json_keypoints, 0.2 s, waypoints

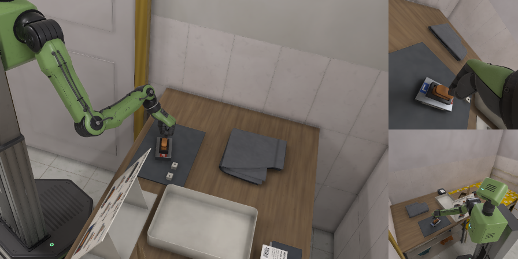R 400 -466 103, -15 -9 -99, 50 -87 0, 0, tips 15 39 124, 17 51 125, 7 43 71, -10 41 63. Camera -573 -1288 1312, 61 42 -67, 65 -76 11
{"arm": {"points": [417.4, -455.9, 221.3, 394.6, -457.5, 103.1, 404.6, -474.8, 103.1], "thumb": [14.8, 39.5, 124.3], "index": [17.1, 50.6, 125.4], "middle": [6.5, 43.2, 71.1], "ring": [-9.5, 40.6, 63.1]}}

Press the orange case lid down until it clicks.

{"arm": {"points": [417.4, -456.1, 210.4, 394.6, -457.8, 92.2, 404.6, -475.1, 92.2], "thumb": [15.0, 43.8, 122.9], "index": [17.4, 46.0, 123.7], "middle": [6.5, 43.7, 69.1], "ring": [-9.5, 40.6, 61.6]}}
